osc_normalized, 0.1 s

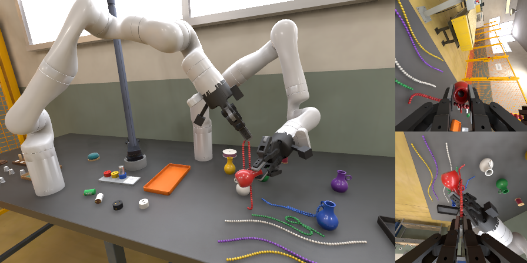R 472 287 250, 32 48 -82, -87 49 -5, 4. L 506 319 145, 35 -89 -30, -6 -34 94, 24. Camera 883 -5 397, -90 34 -28, 36 93 -5

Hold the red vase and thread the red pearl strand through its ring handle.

[-0.061, -0.014, -0.037, 0.000, 0.000, 0.000, 1.00, 0.000, 0.000, 0.000, 0.000, 0.000, 0.000, 0.99]
